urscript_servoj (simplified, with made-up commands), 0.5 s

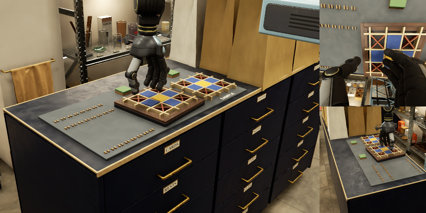R joints -24 54 -12 116 52 15 57, 599 139 112, 1 4 -100, -3 -100 -4, 62, tips 0 -46 176, 30 39 178, 0 39 178, -30 39 178. Torso joints 825. Base. Camera -177 997 574, 58 -70 -42, -76 -64 2
servoj([-0.4184, 0.9374, -0.2166, 2.0320, 0.9144, 0.2687, 0.9961])
rq_move(152)
set_thumb([0.000, -0.046, 0.176])
set_index([0.030, 0.039, 0.178])
set_middle([0.000, 0.039, 0.178])
set_ring([-0.030, 0.039, 0.178])
set_torso([0.825])
set_base([0.000, 0.000, 0.0000])

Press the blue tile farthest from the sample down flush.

servoj([-0.4135, 0.9716, -0.1627, 2.0278, 0.9217, 0.2164, 0.9615])
rq_move(171)
set_thumb([0.000, -0.036, 0.174])
set_index([0.030, 0.033, 0.177])
set_middle([0.000, 0.033, 0.177])
set_ring([-0.030, 0.033, 0.177])
